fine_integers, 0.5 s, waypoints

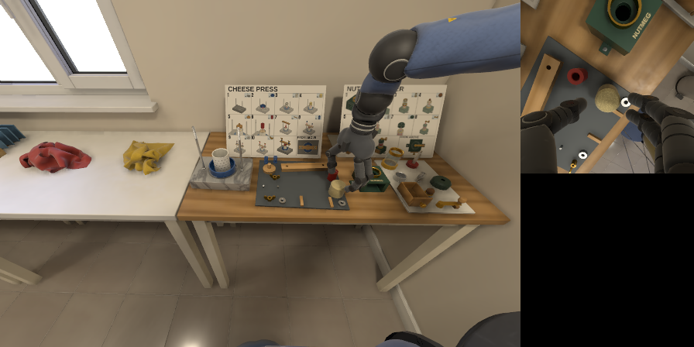R 567 -333 910, 0 0 -100, -93 -37 0, 66, tips 0 -45 177, 15 44 178, -15 43 178. Base. Head -6 42. Camera 137 -15 1349, 73 -7 -68, -11 -99 0
56747,-33328,91022,-26026,17547,-63,6611,0,-4514,17669,1517,4355,17810,-1517,4338,17801,0,0,0,-1055,7380

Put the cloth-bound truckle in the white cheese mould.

56781,-33331,88776,-26007,17536,-89,4820,0,-3555,17674,1517,3420,17816,-1517,3404,17807,0,4,3,-1051,7373
